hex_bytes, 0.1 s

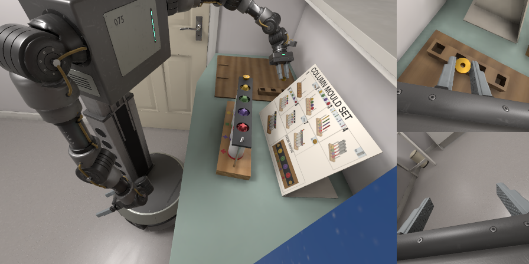R -417 900 352, -90 36 -25, -10 39 92, 110. L 453 534 877, 15 64 -75, -98 0 -19, 25. Base. Camera 1487, 2 74 67, 100 -2 0

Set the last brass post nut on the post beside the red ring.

8008008008008008000009168DB7F18207FB7E3D56800800800
